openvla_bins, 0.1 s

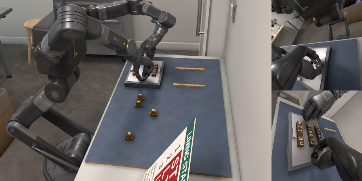R 32 -65 1435, 4 83 55, 73 -40 56, 20, tips 15 29 124, 24 64 125, 5 64 125, -10 43 56, -22 41 51. L 66 -169 1588, 4 84 54, 88 -28 38, 19, tips 17 -30 124, 24 -63 125, 6 -64 125, -10 -43 56, -22 -42 51. Base. Camera 1670, -5 -83 -55

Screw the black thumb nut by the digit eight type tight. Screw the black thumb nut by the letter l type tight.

128 128 128 128 140 136 13 128 128 128 128 128 128 128 128 128 128 128 128 128 128 128 128 128 128 129 139 134 9 128 130 129 128 128 128 128 127 129 128 128 128 128 128 128 128 128 128
